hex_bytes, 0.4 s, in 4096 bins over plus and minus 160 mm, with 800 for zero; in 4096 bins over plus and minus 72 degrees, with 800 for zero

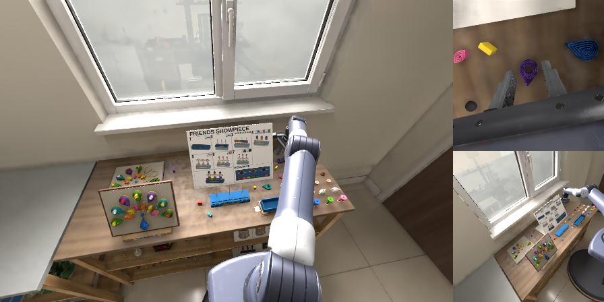R 308 738 694, -16 98 -5, -30 0 95, 40. Base. Camera 785, 0 71 71, 100 0 0

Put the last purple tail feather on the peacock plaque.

7E67FD889800800800A38800800800
